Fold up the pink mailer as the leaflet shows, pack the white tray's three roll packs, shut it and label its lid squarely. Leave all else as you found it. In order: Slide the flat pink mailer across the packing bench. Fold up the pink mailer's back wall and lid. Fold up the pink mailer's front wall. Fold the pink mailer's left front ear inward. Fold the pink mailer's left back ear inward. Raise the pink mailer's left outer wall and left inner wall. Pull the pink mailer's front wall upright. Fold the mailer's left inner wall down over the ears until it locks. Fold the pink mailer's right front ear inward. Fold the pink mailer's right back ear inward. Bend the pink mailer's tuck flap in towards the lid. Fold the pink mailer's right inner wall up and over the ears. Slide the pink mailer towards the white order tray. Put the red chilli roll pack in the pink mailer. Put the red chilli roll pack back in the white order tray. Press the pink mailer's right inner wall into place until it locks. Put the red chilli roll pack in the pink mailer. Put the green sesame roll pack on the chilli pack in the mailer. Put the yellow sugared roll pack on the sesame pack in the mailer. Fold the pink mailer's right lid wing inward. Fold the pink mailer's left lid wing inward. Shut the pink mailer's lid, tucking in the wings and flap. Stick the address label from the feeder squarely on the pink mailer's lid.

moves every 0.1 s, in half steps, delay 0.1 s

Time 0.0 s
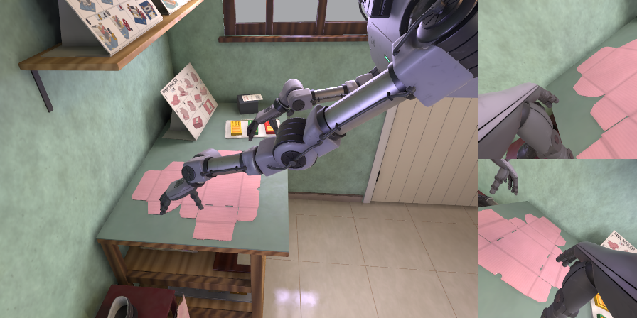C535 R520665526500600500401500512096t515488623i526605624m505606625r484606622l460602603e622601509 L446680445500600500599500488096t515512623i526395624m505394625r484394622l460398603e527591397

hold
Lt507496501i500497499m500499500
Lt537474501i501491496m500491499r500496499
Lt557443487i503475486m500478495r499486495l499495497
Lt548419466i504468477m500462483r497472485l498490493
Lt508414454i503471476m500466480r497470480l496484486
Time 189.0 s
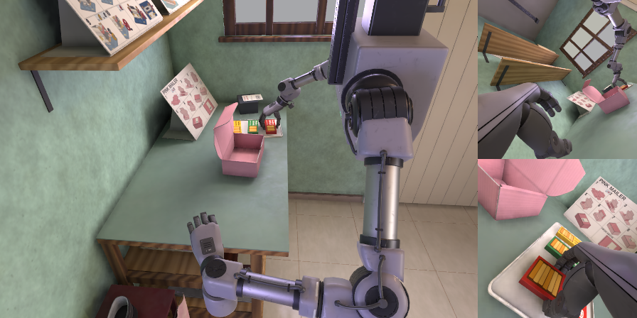C535 R534706619500600500400500498052t515512624i523579626m505578626r486578622l466576609e606608579 L472667405479561576516579441051t515486625i524420625m505420625r486419622l465419609e557635335

Rt501515498i500497499
Rt501516498i500494499m500497499r500499500
Rt501516498i499492499m500495499
Ri499491499m500494499l500498500
hold
Rt500515498
hold
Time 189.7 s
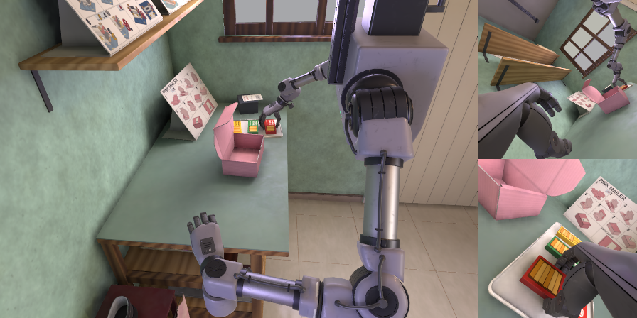C535 R534706619500600500400500498051t515514624i524580625m505580625r486580622l466575610e606608579 L472668405479561576516579441051t515486625i524420625m505420625r486419622l465419609e557635335

R500498500500500498500
R493468498501502487500
R480428495500502475500
R455412485500504475500
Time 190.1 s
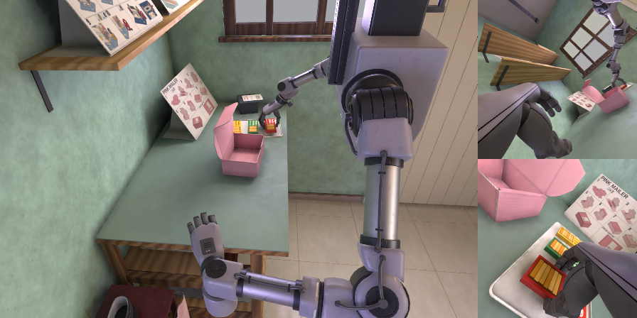C535 R534702618506600500400506499051t515514624i524580625m505580625r486580622l466574610e606606580 L472668404479561576516579441051t515486625i524420625m505420625r486419622l465419609e557635335

R431420472499510480500
R420438454499512488500
R420448444500514494500
R428460430500512500500
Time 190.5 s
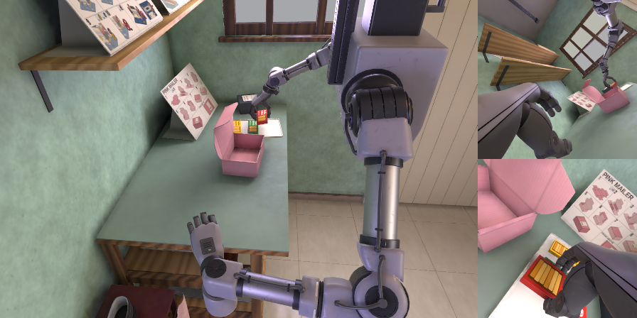C535 R521686612518598499402518505051t515514624i524580625m505580625r486580622l466574610e603597584 L472668404479561576516579441051t515486625i524420625m505420625r486419622l465419609e557635335

R439470414501512504500
R452482401502510508500
R463492396501508510500
R471498394501508510500
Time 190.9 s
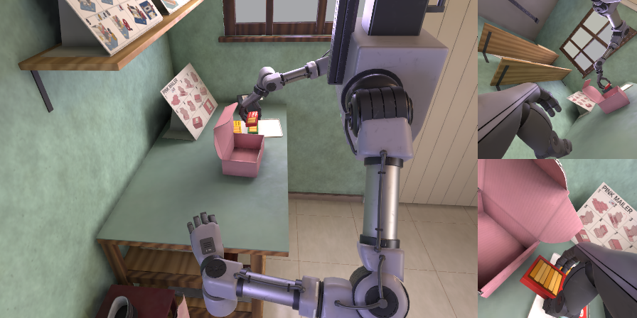C535 R509681594515599499402515513051t515514624i524580625m505580625r486580622l466574610e603607580 L472668405479561576516579441051t515486625i524420625m505420625r486419622l465419609e557635335

R472500391501508510500
R474500389501508512500
R474504389501506512500
R476508390502504510500
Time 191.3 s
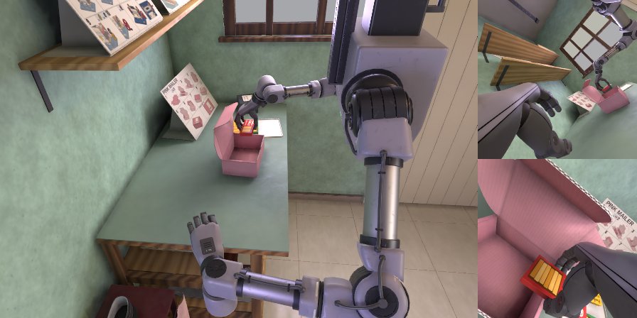C535 R503680572507600499402507519051t515514624i524580625m505580625r486580622l466574610e605627566 L472668405479561576516579441051t515486625i524420625m505420625r486419622l465419609e557635335

R476514390502504510500
R481538408502502508500
R486568429
R492592461500500502500
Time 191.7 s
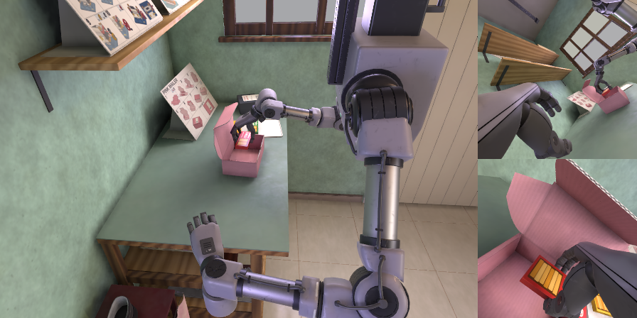C535 R498686551501600500402501521051t515514624i524580625m505580625r486580622l466574610e601650536 L472667404479561576516579441051t515486625i524420625m505420625r486419622l465419609e557635335

R496602483
R501580498
R502546501
R500520502
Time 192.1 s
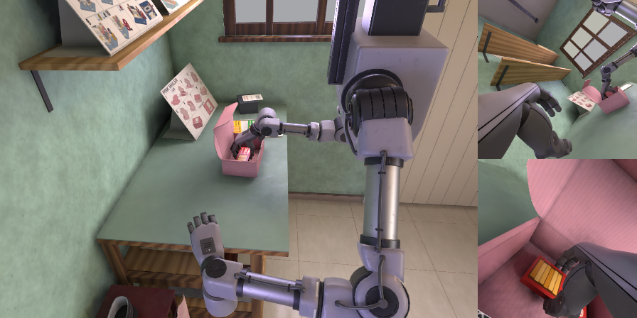C535 R497704547501600500402500521051t515514624i524580625m505580625r486580622l466574610e599655521 L472668404479561576516579441051t515486625i524420625m505420625r486419622l465419609e557635335

R500512500
hold
hold
hold
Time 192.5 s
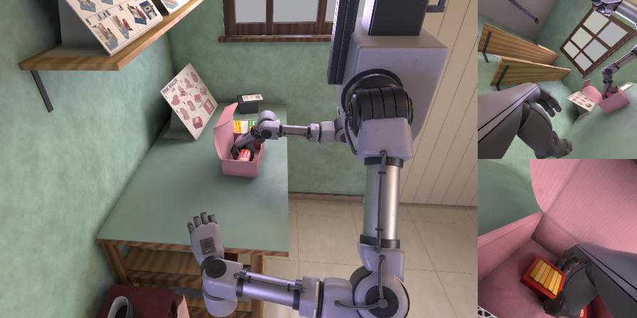C535 R497706547500600500402500521051t515514624i524580625m505580625r486580622l466574610e599656520 L472668404479561576516579441051t515486625i524420625m505420625r486419622l465419609e557635335

hold
hold
hold
hold
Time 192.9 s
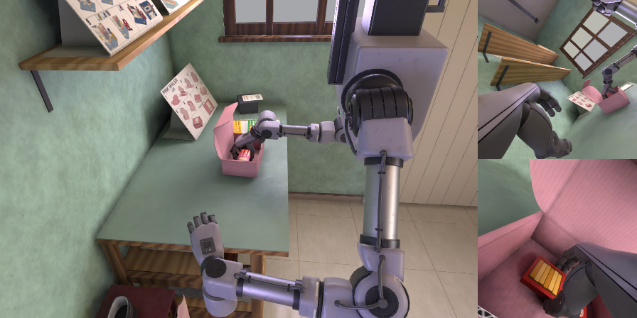C535 R497706547500600500402500522051t515514624i524580625m505580625r486580622l466574610e599656520 L472668404479561576516579441051t515486625i524420625m505420625r486419622l465419609e557635335

hold
hold
Rt502513499i500493500m500496500
Rt501505500i500497500m500498500r500499500
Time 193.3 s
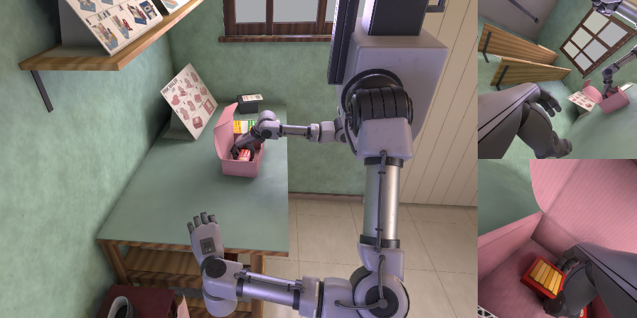C535 R497706547500600500402500522051t515514624i524580625m505580625r486580622l466574610e599656520 L472668405479561576516579441051t515486625i524420625m505420625r486419622l465419609e557635335

Rt499500500i500501500m500500499r500501500
Rt499500500m500501500l500501500
Rt499500500i500501500m500501500r500501500
Rt500499500i500501500m500501500r500501500l500502500
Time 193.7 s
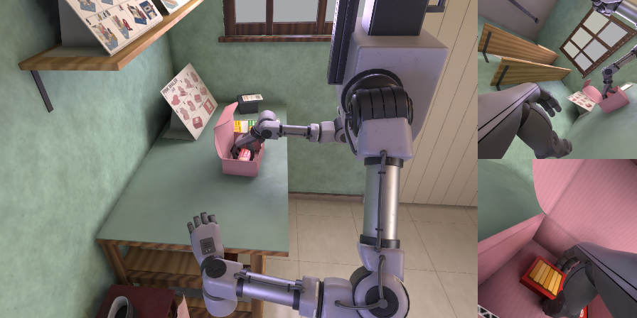C535 R497706547500600500402500521054t515512624i524582625m505581625r486581622l466575610e599656520 L472668404479561576516579441051t515486625i524420625m505420625r486419622l465419609e557635335

Rt500498500i500502500m500502500r500503500l499503500
Rt500494500i500505500m500505500r499506500l498507500
Rr500504500l498510500
Rt500497500i500502500
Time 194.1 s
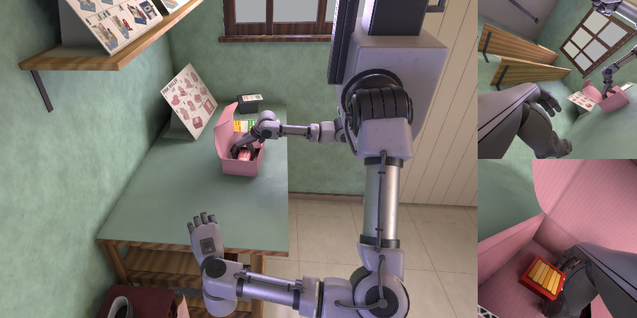C535 R497706547500600500402500521062t514508625i524585625m505585625r486586622l465581610e599656520 L472668404479561576516579441051t515486625i524420625m505420625r486419622l465419609e557635335

R500498500r500501500
R500466502t501496500i500504500m500504500r500504500l499505499
R499422504t501495500i500505500m500505500r500505500l499507498
R504400522l499506498
